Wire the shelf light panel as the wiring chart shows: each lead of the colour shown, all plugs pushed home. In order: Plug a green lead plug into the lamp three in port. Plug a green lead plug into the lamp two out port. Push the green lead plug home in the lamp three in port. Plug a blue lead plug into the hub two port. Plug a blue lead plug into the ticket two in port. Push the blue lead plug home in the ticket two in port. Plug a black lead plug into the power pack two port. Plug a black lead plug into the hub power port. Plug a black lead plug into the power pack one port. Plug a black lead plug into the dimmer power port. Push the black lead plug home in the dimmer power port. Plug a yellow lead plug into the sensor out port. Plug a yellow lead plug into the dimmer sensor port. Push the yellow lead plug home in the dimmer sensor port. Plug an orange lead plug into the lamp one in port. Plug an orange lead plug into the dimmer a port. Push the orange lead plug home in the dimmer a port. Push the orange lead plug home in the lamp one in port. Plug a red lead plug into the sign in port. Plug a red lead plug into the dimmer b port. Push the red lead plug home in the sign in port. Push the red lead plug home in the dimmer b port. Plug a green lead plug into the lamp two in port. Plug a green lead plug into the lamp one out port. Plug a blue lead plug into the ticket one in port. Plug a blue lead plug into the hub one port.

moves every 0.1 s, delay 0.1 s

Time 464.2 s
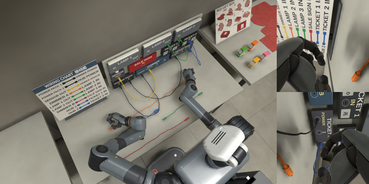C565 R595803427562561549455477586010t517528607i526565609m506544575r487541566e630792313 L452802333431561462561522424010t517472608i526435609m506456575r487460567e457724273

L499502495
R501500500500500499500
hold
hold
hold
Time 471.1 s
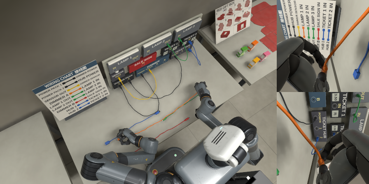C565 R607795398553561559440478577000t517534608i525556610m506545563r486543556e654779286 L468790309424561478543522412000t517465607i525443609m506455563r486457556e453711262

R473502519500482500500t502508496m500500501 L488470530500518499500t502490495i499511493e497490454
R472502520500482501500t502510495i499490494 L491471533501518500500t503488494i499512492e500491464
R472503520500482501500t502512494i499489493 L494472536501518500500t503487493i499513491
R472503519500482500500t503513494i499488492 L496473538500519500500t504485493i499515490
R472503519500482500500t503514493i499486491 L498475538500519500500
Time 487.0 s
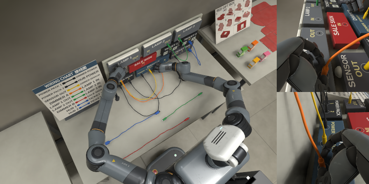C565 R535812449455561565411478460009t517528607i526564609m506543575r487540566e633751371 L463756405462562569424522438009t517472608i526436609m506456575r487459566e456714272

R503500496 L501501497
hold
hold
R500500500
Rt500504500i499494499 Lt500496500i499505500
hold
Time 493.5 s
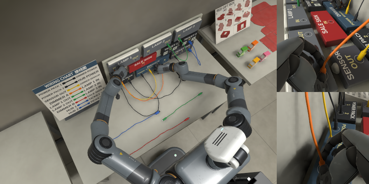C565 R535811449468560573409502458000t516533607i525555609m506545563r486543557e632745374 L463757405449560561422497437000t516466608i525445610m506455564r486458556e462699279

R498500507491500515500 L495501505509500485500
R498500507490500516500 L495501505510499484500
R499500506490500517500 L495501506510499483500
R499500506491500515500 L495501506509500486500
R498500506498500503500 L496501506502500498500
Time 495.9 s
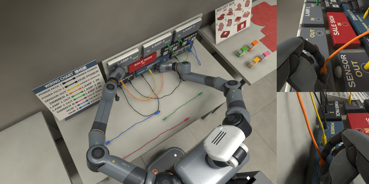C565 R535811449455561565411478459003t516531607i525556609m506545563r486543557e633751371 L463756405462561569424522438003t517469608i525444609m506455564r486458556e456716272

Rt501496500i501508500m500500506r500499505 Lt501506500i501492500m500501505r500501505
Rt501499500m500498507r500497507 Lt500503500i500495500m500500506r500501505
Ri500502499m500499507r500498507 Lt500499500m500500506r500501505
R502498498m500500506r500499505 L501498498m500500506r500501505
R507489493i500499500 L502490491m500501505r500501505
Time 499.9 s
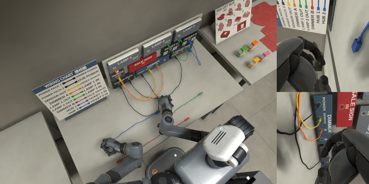C565 R551803374558561553448477583011t517527607i526565609m506544575r487540567e620793308 L447801292432561459564522427010t517473608i526435609m506457575r487460566e451724235

R500500498499502500500 L499502496
hold
hold
R500500500
hold
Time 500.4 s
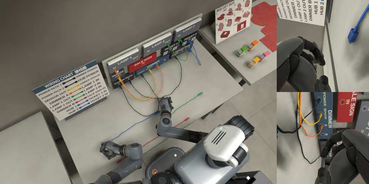C565 R551803372562561550453478586011t517527607i526565609m506544575r487540567e618794307 L446803288435561455569522431010t517473608i526435609m506457575r487460566e451725235

B496500498
B484500491
B468501481
B455501473
L504497497 B450501471
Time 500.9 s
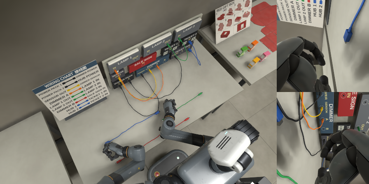C565 R561804365564561547456478587011t517527607i526565609m506544575r487540567e623794300 L452804286434561458566522428010t517473608i526435609m506457575r487460566e455725233

B451501472
B460501475
B474501484
B490500495
hold
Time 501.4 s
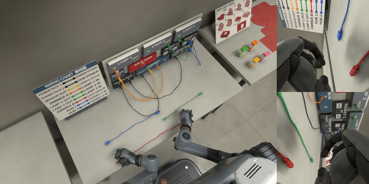C565 R583803348567561542464477591011t517527607i526565609m506544575r487540567e640794277 L468803279430561464559523423010t517473608i526435609m506457575r487460566e466725226

hold
L499500500
hold
hold
hold
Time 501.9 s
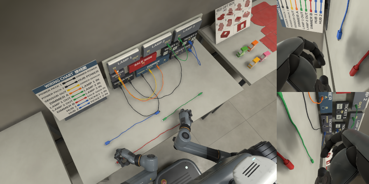C565 R582803349567561542464478591011t517527607i526565609m506544575r487540567e640794277 L467803279430561463560522423010t517473608i526435609m506457575r487460566e466725225

hold
hold
hold
R502513500500498500500 L498513499
R504527501500496500500 L496526499500499500500
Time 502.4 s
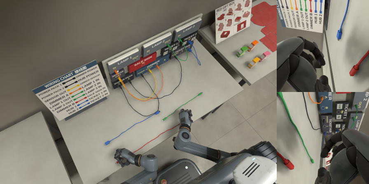C565 R582804349567561542463478590011t517527607i526565609m506544575r487540567e640794277 L467804279430561464560522423010t517473608i526435609m506457575r487460566e466725225

R504532501500497500500e517498509 L496530499
R503530501500498500500e514498514 L497528500500499500500
R502524501e508499507 L499522500
R500516500 L500515500
R500507500 L500507499
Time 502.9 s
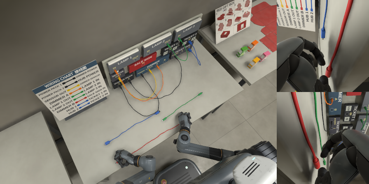C565 R584819350565561545459478589011t517527607i526565609m506544575r487540567e647793280 L466818279430561462561522424010t517473608i526435609m506457575r487460566e467733230

hold
R500500500 L500500500
hold
hold
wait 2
R499499500
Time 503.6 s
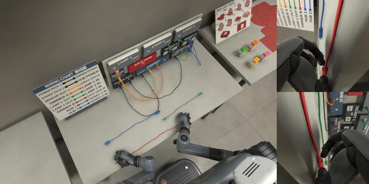C565 R583820350565561545460478589011t517527607i526565609m506544575r487540567e647793280 L465819279431561462561522424010t517473608i526435609m506457575r487460566e467734230

hold
hold
hold
R500502499500499500500 L500502500
R499504498t501502500i500497500 L500505501t500497500i500503500
R500504499t500505500i499495500 Lt500495500i499506500
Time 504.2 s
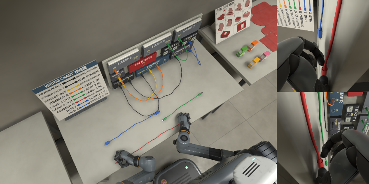C565 R583820349565561545459478588011t517527607i526565609m506544575r487540567e647793280 L465820279430561462561522424010t516473608i526435609m506457575r487460566e467735230

L500503500
Ri499495500 Li500506499
Ri500495500 Li499506499
Ri499495500 L501504498i499506499
Rt500502500i499495500 Lt500498500i499506500
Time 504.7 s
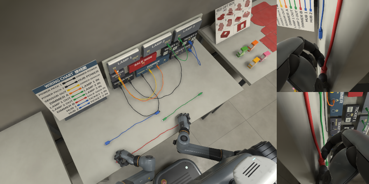C565 R583821349565561546459478588002t517532607i525558609m506544575r487540567e647793280 L465820279430561463561523424003t517468608i525441609m506457575r487460566e468735231

Rt500503500i499495499 Lt500497500
Rt501500500i500499499 Lt500496500i499505500
Rt501502499i500497498m500500499r500500499 Lt501499499i500502499
Rt501504498i499495497m500500497r500500497 Lt501498498i500504497m500500498r500500499
Rt501505497 Lt501496497i499506496m500500497r500500497
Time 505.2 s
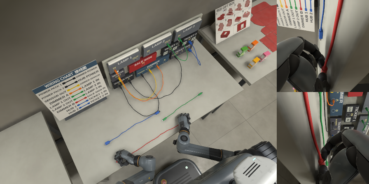C565 R583821349565561546459478588001t517533607i525556609m506544574r487540566e647793280 L465820279430561463561523424000t517466608i525442610m506457575r487460566e468735231

Rt501506498i500494497m500500497r500500497
Rm500500497r500500497 Lt501495498i500507497m500500497r500500497
Rm500500497r500500497 Lm500500497r500500497
Rm500500497r500500497 Lm500500497
Rm500500497r500500497 Lm500500497r500500497
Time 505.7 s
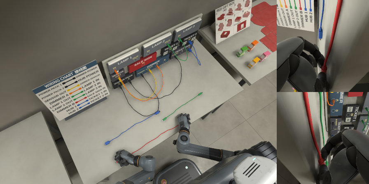C565 R583821349565561546459478588000t517534607i525556609m506544569r487540561e647793280 L465820279430561463561523424000t517465607i525443608m506456570r487460562e468735231

Rt501507497i499492496m500500497 Lt501494497i499508496m500500497r500500497
Rt502512494i499488493m500500497r500501498 Lt502489495i499512493m500500497e501508491
Rt503514493i499486491m500500497 L501504498t502487494i499515492m500500497r500499498e503516480
Rt503515493i499485491m500501498r500501499 Lm500499498e505520475
Rm500501498r500501499 Lm500499498r500499499e507521475
Lt504486493i499515491r500499499e508521475
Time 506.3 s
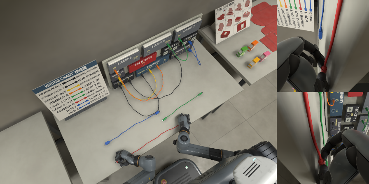C565 R583821349565561546459478588000t516534607i525556609m506544564r487541558e647793280 L465820279430561463561523424000t516465607i525443609m506456565r487459558e469740224

Rr500501499 L501505498r500499499e509521476
Le511522476
Le513522476
L501505498499500499500e515522477
Le517522477
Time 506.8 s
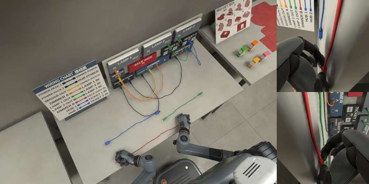C565 R583821349565561546459478588000t516534607i525556609m506545563r486543557e647793280 L465820279430561463561523424000t516465607i525443609m506455564r487458557e474751211

Le519523478
Le521523479
Le524524479
Le527524480
Le530524481
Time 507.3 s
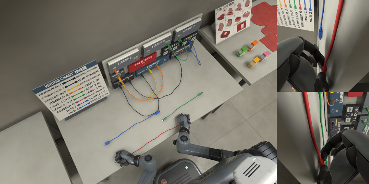C565 R583821349565561546459478588000t516534607i525556609m506545563r486543557e647793280 L465820279431562463561523424000t516465607i525443609m506455564r487458557e484763200

Le532524483
Le535524485
Le538523487
Le540521490
L501505499e543520493
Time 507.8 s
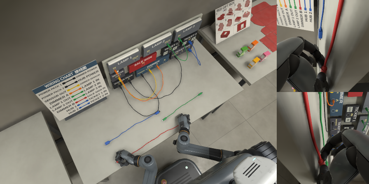C565 R583821349565561546459478588000t516534607i525556609m506545563r486543557e647793280 L465819279430561463561523424000t516465607i525443609m506455564r487458557e502776192

Le545519495
Le546517498
Le547515502
Le548513505
R500499500500498500500 L502502499499502499500e541508504
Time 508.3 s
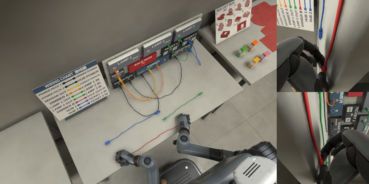C565 R583821349565561546459478588000t516534607i525556609m506545563r486543557e647793280 L465820279430561463561523424000t516465607i525443609m506455564r487458557e526786190

R500491498500495500500 L505494500499505499500e522500496
R499481496500491500500 L509484502500509500500e506494486
R498472495500486500500t504510495i499490493r500501499 L512473503500514500500t503489495i499513492r500499499
R499466494500484500500t503507497i499492495 L515467503500516500500t503494498i499509495m500499499
R499464494500483500500t503508496i499491494 L516465504500517500500
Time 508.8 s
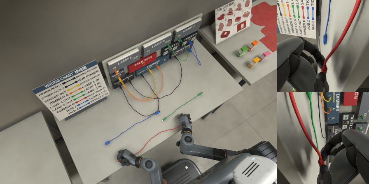C565 R582813348558561554447478582000t516534607i525556610m506545563r486543557e653792280 L469813280426562472550522416000t516465607i525444609m506455564r486458557e536785186

R499465494500483500500t503510495i499490493 L516465505500517500500
R498465494501483500500t503512494i499488492r500499500 L515466504500517500500t502491496i499509494
R498468494500484500500t504513494i499487492e521490510 L514468504500516500500t502493497i500508495e485483480
R499473495500487500500t504515493i499486491 L511473503501513500500t502491496i499509494e485485484
R499481497500491500500t504515492i499485490 L508482503501509500500t502493497i500507495
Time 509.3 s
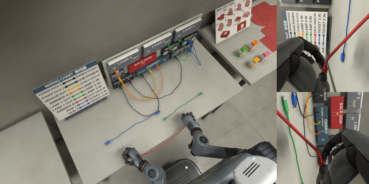C565 R580794345537562569424478561000t516534608i525556610m506545563r486543556e666787283 L478794283421562497521522405000t517466608i525444609m506454563r486457556e531777174

R500491499500496500500i499486490 L504492501500504500500
Rt503510495i499490493
Rt503507497i500492496 L499500500
L499500500500500500500
L500500500
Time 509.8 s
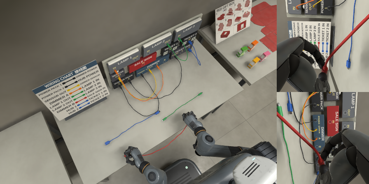C565 R580789345531562572419478554000t517534608i525556610m506545563r486543556e669786284 L480789284421562504513522403000t517466608i525444609m506454563r486457556e528774171

Ri499493495
hold
R500501501
hold
hold
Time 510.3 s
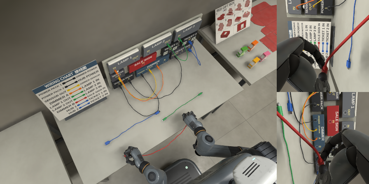C565 R580789345532562572419478554000t518533608i525555609m506545563r486543556e669786284 L480789284421562504513522403000t517466608i525444609m506454563r486457556e528774171

hold
B500500497
B500500489
B500500479
R501500500 L500500501 B500500468
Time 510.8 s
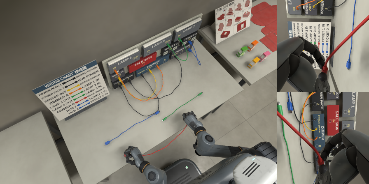C565 R581789345532562572420478555000t518533608i525555609m506545563r486543556e670786284 L480789286421562505512522403000t517466608i525444609m506454563r486457556e528774172

L501500501 B500500460
R501500500 L501500501 B500500452
R501500500 B500500446
B500500439
B500500433
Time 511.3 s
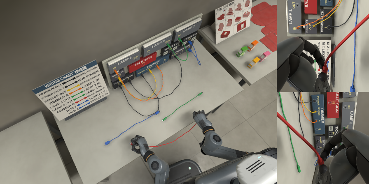C565 R599789346543562566429478567000t518533608i525555609m506545563r486543556e677785271 L490789304423562517496522403000t517466608i525444609m506454563r486457556e519774184

B500500428
R501500500 B500500425
L501500500 B500500422
L501500500500501500500 B500500420
B500500419
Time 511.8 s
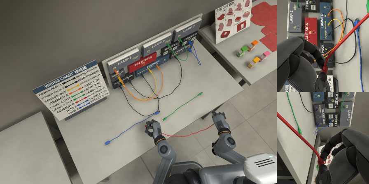C565 R630789341560562551450478584000t518533608i525555609m506545563r486543556e684785248 L514789330431562538470522407000t517466608i525444609m506454563r486457556e508774208

B500500420
B500500421
B500500424
B500500428
B500500434
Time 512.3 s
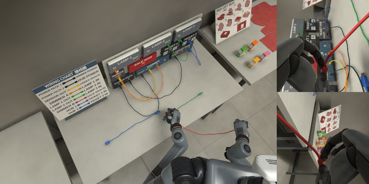C565 R661789326572562531478478595000t518533608i525555609m506545563r486543556e685785221 L546789351446562557443522421000t517466608i525444609m506454563r486457556e504774235

Rt501507496i500493496 B500500440
B500500446
R499500500 L499500500 B500500454
B499500462
B499500471
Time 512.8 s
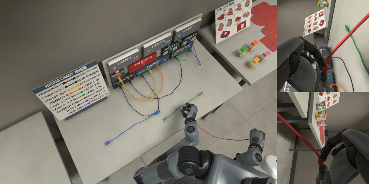C565 R680789310577562514500478598000t517533607i525555609m506545563r486543556e679785202 L574789359460562568426522436000t517466608i525444609m506454563r486457556e507774256

Lt500493497i499507497 B500500480
L499500500 B501500489
R500500502 L499500501500499500500 B502500499
B510500509
L500500500 B521500520
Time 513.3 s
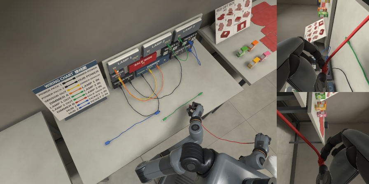C565 R684789304578562509506478597000t517533607i525555609m506545563r486543556e677786197 L582789361464562570423522441000t516466608i525444610m506454563r486457556e508774262

B533501531
R501502504 L501502503 B543501540
B552502546
B558503550
B562503555
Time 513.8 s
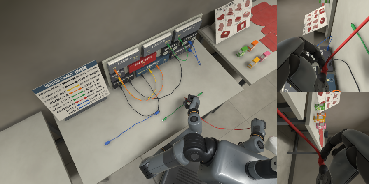C565 R684789332577562518495478597000t517533607i525555609m506545563r486543556e690786224 L575789375456561565430522432000t516466608i525444610m506454563r486457556e514774269

L499500501 B564503555
B563503554
B561503553
L499500499 B556503548
B549502542
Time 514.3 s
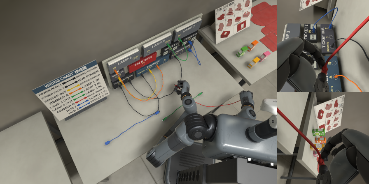C565 R676789380571562534474478594000t517533607i525555609m506545563r486543556e703786276 L560789400443562554446522419000t516466608i525444610m506454563r486457556e523774282

B540502533
L500499498 B531501525
L501499498 B519501515
R501499497 B507501506
B499501508
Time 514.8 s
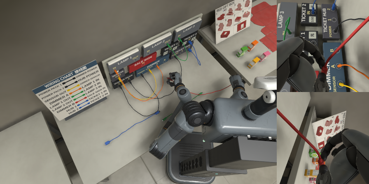C565 R666789407567562542463478590000t517533607i525555609m506545563r486543556e706786306 L549789413437562547456522413000t516466608i525444610m506454563r486457556e527774291

Lt503493497i500507495 B495501519
R499499499 B492500534
B490500548
R498500501 L499500500 B488500558
L499499499 B485500566
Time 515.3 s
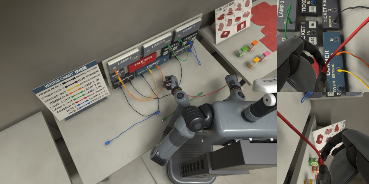C565 R657789407562562548455478587000t517533607i525555609m506545563r486543556e706786311 L540789403433562541464522409000t517466608i525444609m506454563r486457556e528774280

B483499572
R500499499500499500500 L500499498 B483499577
B483499577
B484499575
B484499570
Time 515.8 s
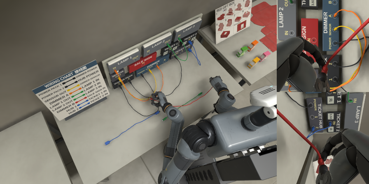C565 R629789405547562563433478571000t517533607i525555609m506545563r486543556e702786325 L517789369424562522490522403000t517466608i525444609m506454563r486457556e538774248

B486499563
B488500553
R501500500 L500500501 B491500541
B493500528
L501500502 B496500514
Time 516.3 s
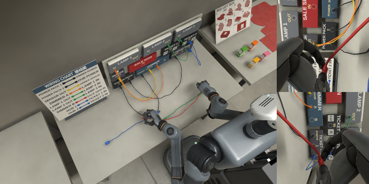C565 R607789398532562572419478555000t517533607i525555609m506545563r486543556e695786336 L506789339421562505511522403000t517466608i525444609m506454563r486457556e553774225

R501500501500501500500 L501500502
hold
hold
R500500500
hold
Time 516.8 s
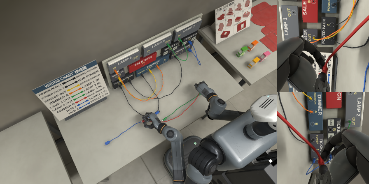C565 R605789397531562572419478554000t517533607i525555609m506545563r486543556e694786337 L505789335421562503513522403000t517466608i525444609m506454563r486457556e555774223

hold
hold
hold
R499500502500499500500 L500499502500501500500
R492502509500495500500 L501497515500505500500
